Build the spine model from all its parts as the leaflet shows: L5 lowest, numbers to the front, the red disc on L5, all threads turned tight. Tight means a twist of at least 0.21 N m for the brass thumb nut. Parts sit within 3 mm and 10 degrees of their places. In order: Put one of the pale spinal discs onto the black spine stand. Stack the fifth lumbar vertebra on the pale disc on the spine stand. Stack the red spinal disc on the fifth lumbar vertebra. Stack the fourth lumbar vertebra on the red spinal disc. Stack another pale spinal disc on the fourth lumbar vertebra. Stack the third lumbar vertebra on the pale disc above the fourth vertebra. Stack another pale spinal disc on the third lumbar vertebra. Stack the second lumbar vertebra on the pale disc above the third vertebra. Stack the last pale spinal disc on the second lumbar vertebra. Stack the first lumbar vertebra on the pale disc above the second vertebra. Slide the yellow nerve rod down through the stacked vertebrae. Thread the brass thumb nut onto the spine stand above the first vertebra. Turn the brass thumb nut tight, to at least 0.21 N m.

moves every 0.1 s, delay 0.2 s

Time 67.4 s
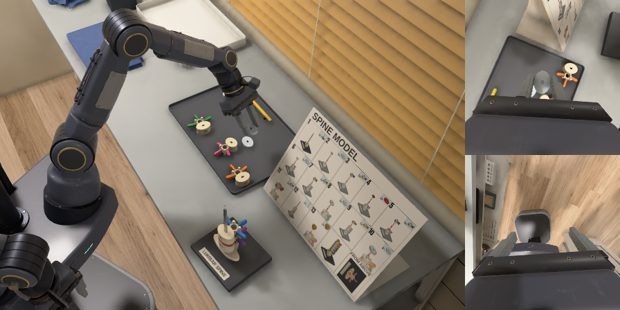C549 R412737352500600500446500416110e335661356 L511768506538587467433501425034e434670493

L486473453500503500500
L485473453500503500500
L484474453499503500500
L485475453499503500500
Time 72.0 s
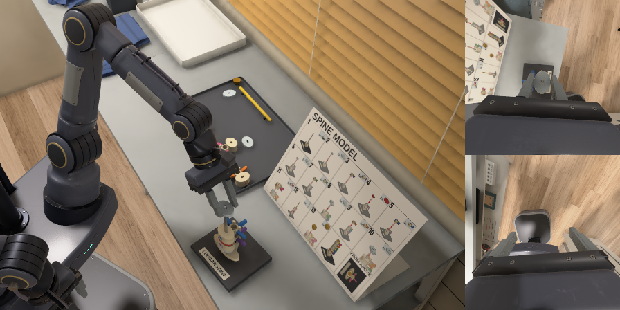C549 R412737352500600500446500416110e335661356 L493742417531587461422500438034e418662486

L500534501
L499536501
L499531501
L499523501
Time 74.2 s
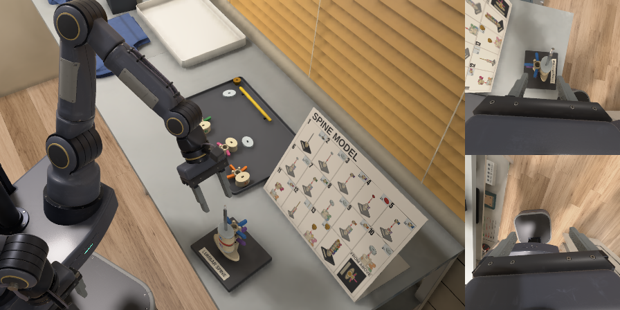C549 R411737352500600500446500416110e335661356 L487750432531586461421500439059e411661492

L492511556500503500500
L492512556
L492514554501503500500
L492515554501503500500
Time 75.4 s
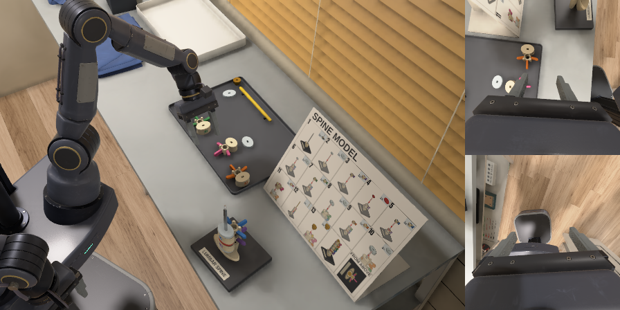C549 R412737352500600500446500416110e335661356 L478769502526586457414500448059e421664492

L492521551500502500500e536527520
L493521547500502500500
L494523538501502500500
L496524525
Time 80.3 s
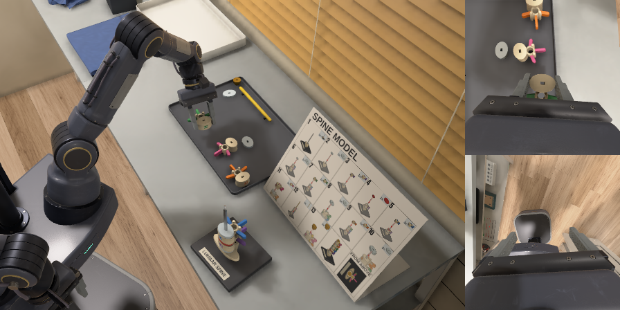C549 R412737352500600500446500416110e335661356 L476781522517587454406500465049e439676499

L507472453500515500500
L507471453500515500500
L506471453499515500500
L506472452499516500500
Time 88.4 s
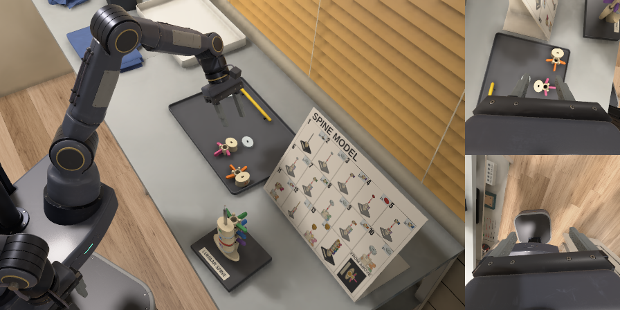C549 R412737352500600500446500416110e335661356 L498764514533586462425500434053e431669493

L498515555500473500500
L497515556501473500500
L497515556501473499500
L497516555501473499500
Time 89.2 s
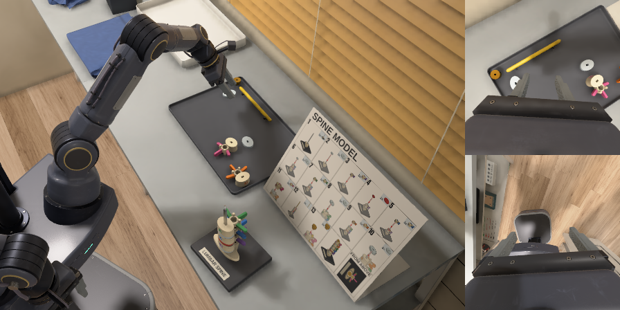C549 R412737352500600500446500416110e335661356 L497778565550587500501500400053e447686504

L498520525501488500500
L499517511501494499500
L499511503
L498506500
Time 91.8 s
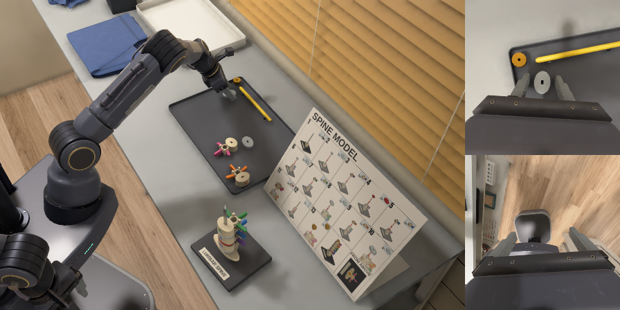C549 R412737352500600500446500416110e335661356 L496797579548587512524500403050e453699512

L499499500500500499494
L499499500500500500494
L499499500500500500494
L499499500500500500494
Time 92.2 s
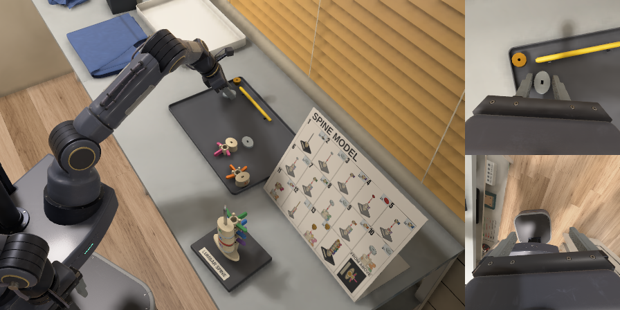C549 R412737352500600500446500416110e335661356 L496798580549586512524500403038e453699512

L499499500500500500494
hold
L499498499
L498494499
L498488499
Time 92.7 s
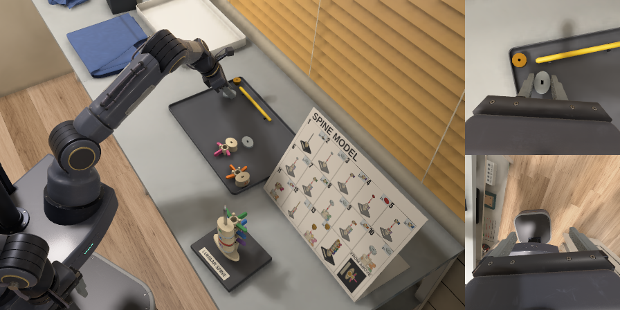C549 R412737352500600500446500416110e335661356 L496797580548587512524500403034e453699512

L499478495500501500500
L499470488500503500500
L498467475500506500500
L497470462500508500500
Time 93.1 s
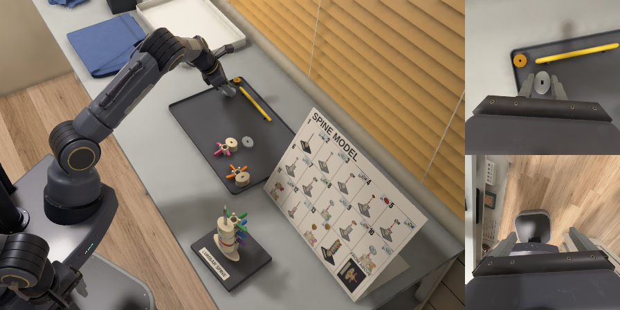C549 R412737352500600500446500416110e335661356 L496793579548587512524500403034e452696510

L497473455500509500500
L497473451500511500500
L496475450499511500500
L496475451499511500500
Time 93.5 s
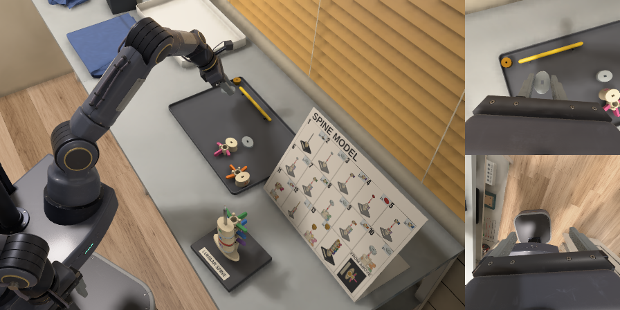C549 R412737352500600500446500416110e335661356 L495779562550586506512501401034e442679499

L496475450500511500500
L496475449500511501500
L496476449500511501500
L496477449500511500500
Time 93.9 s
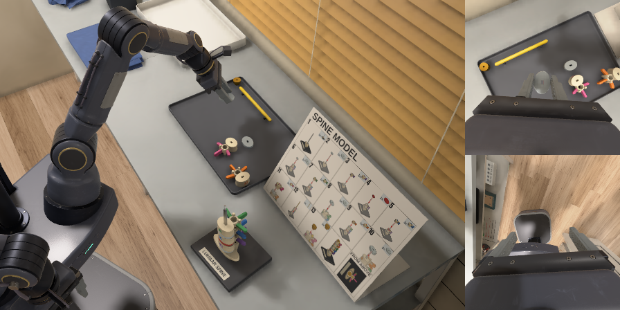C549 R412737352500600500446500416110e335661356 L494769541550586498496501400034e427667492

L497477449499511500500
L496477448499511500500
L496479449500511500500
L496479449500512500500
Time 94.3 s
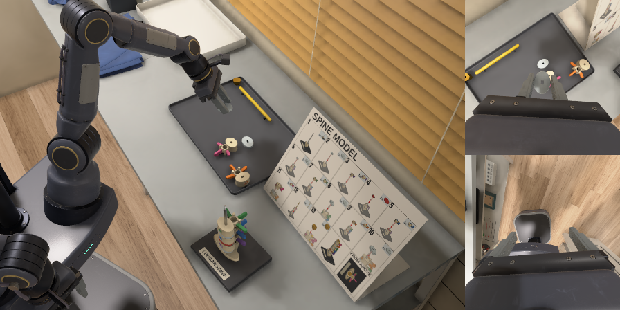C549 R412737352500600500446500416110e335661356 L493760522549587491482500402034e413662492

L496479449500512500500
L496479447500511500500
L495481448499511501500
L496481447499512500500
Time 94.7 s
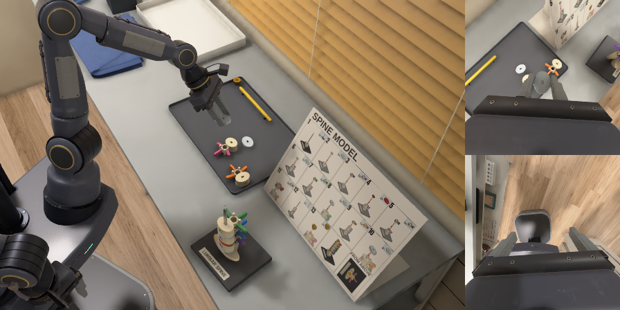C549 R412737352500600500446500416110e335661356 L491751498547587483464501407034e395661497

L496483448499511500500
L496484447500511500500
L495484446500512500500
L495485445500512500500
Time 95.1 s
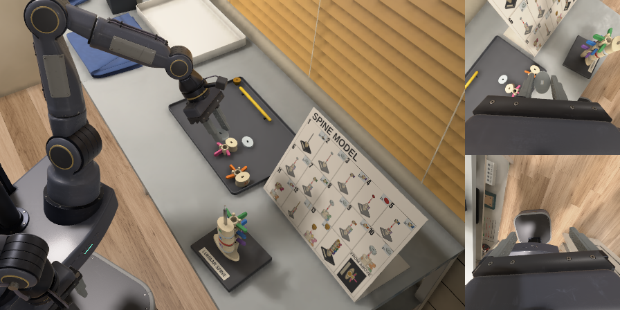C549 R412737352500600500446500416110e335661356 L490744478544587476451500413034e393662498

L495486446499512500500
L496488446499512500500
L496489446499512500500
L495490449500511500500
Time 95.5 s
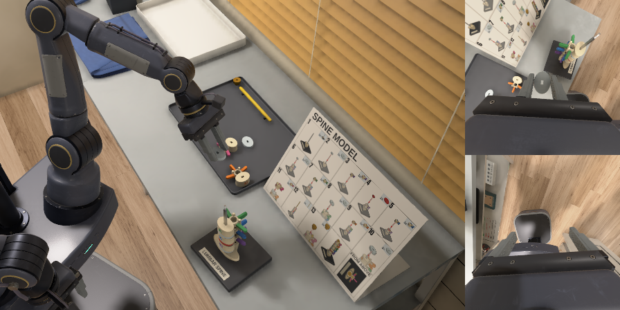C549 R412737352500600500446500416110e335661356 L488737452538587468435500424034e397662498

L495492454500510500500
L496493463500508500500
L497495475499506500500
L498497486
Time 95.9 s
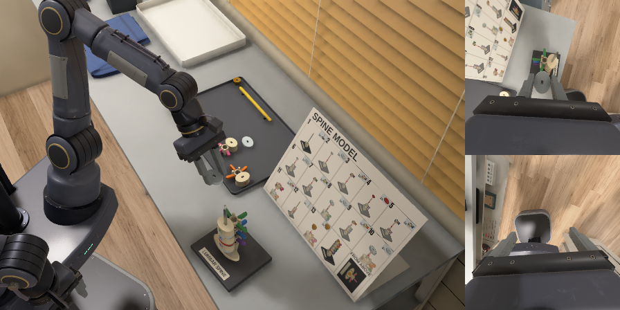C549 R412737352500600500446500416110e335661356 L486734434533587464425501434034e404661496

L499498494
L499499498500501500500
hold
L499499500
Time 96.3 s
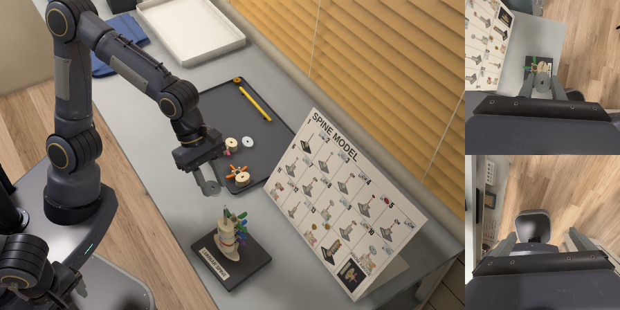C549 R412737352500600500446500416110e335661356 L486733426531587461422500438034e407661494

hold
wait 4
L498500501
hold
hold
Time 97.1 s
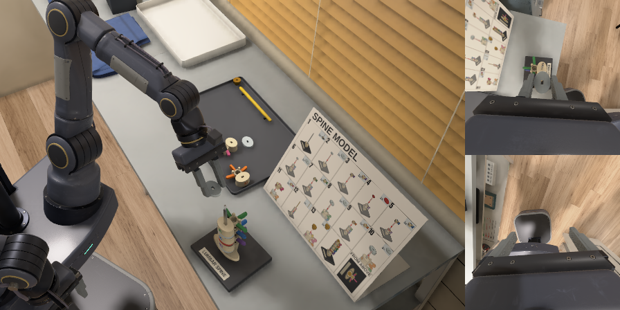C549 R412737352500600500446500416110e335661356 L486733426530587461421500438034e407661494

L499499501
hold
L500499500
L502499497
L504499494
L507499490
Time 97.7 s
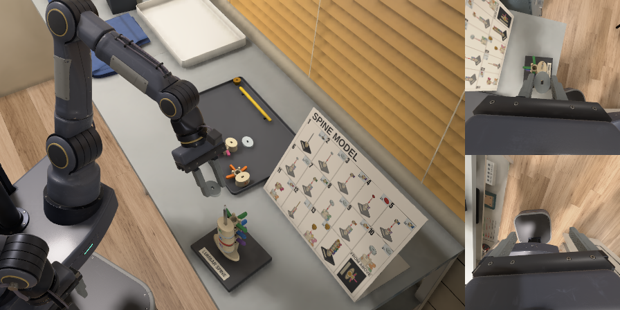C549 R412737352500600500446500416110e335661356 L486733426530587461421500438034e408661493

L510500486
L512500485500500499500
L511500486
L507501490
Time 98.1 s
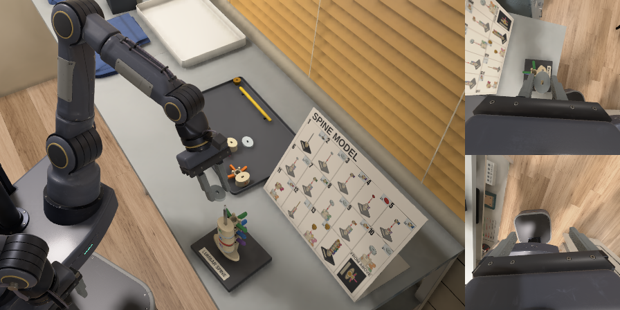C549 R412737352500600500446500416110e335661356 L490733421530587461421500438034e413662490

L503503495
L501505499
L499505500
L499505500
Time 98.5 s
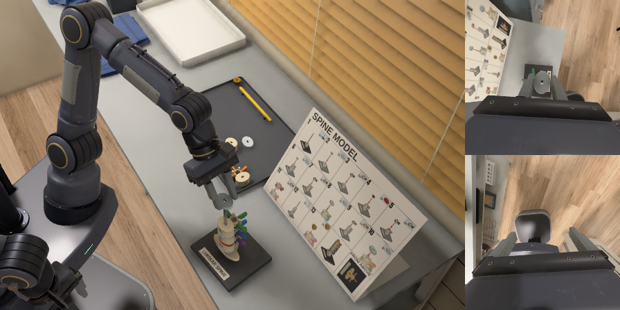C549 R412737352500600500446500416110e335661356 L493734417531587461421501438034e417662488

L499506500
L499509501
L499513501
L499515501
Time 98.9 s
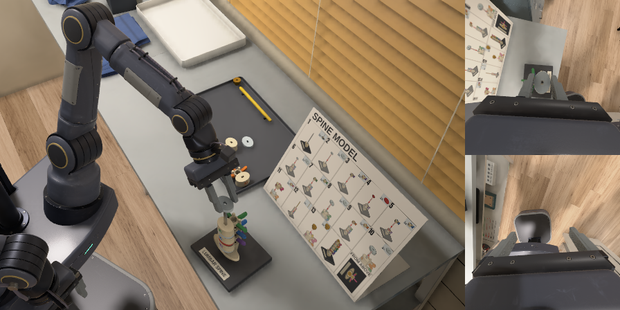C549 R411737352500600500446500416110e335661356 L493737417531587461421501438034e417662487

L499516501
L499521501
L499526501
L499526501
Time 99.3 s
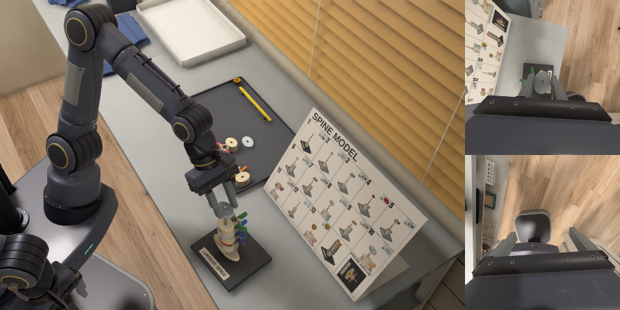C549 R411737352500600500446500416110e335661356 L493744417531587461421500439034e420662486

L499521501
L499515501
L499510501500500500516
hold
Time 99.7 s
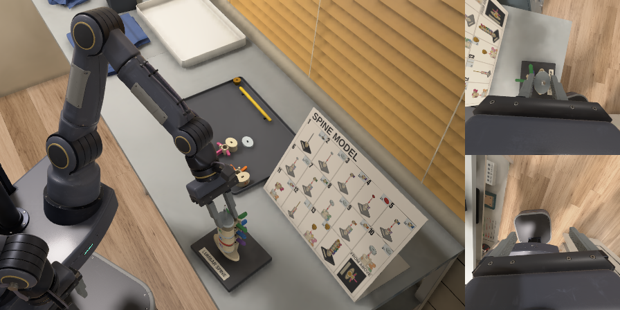C549 R411737352500600500446500416110e335661356 L493754417531587461421501438034e424663484

hold
hold
hold
hold
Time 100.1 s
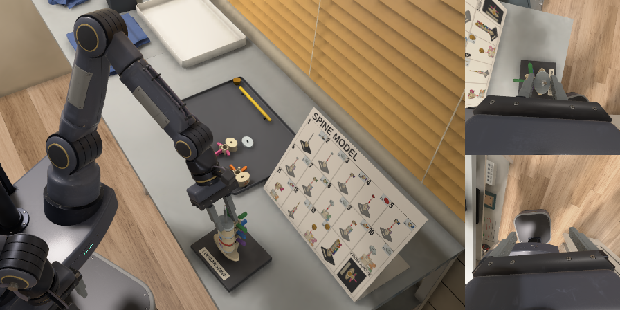C549 R412737352500600500446500416110e335661356 L493756417531587461421500438042e424664483

hold
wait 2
L498495502
L496489505
L492479509
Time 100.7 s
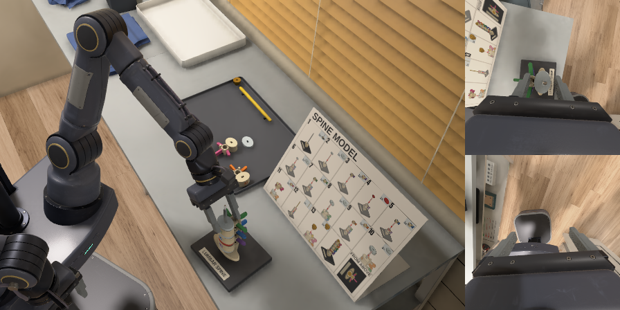C549 R412737352500600500446500416110e335661356 L493756418531587461421501438050e424663484

L489472513500500500506
L489470516
L491474519
L498486524
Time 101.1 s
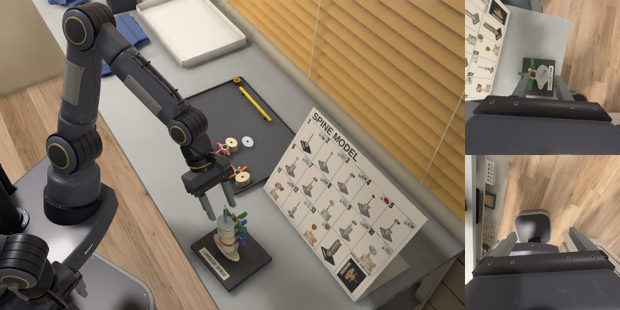C549 R411737352500600500446500416110e335661356 L490747422531587461421501438050e417662488

L504500531500501500500
L510513539500502500500
L512521545500502500500
L513526546
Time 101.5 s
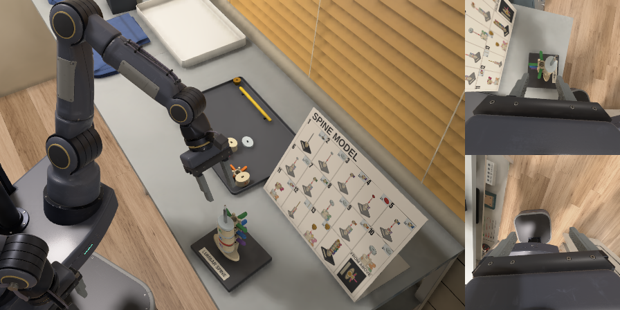C549 R412737352500600500446500416110e335661356 L490743433531587461421501439056e410661492

L513530546500502500500
L513532543500502500500
L513534543500502500500
L512536542
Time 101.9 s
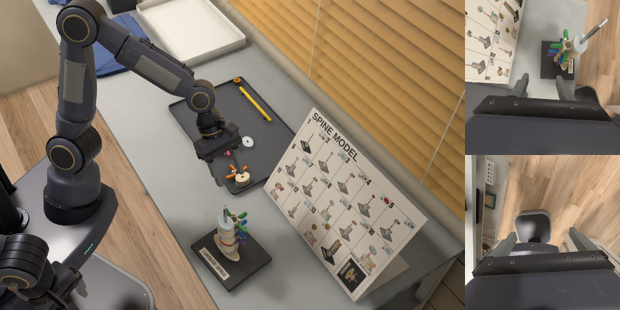C549 R412737352500600500446500416110e335661356 L497757454529587459419500441056e416662491

L512537541500501499500
L511538539500502499500
L510538537
L508537529
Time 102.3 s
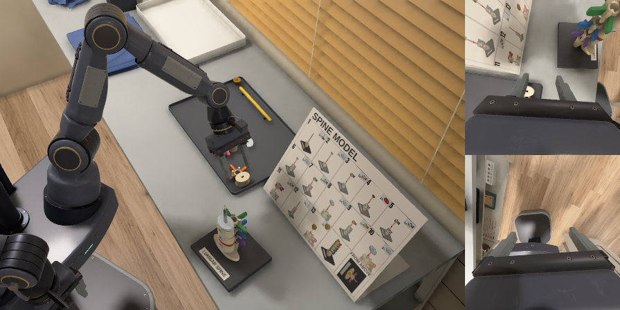C549 R412737352500600500446500416110e335661356 L502770469529586459418500443056e425666490

L505532519
L502524510
L500515504
L499506500
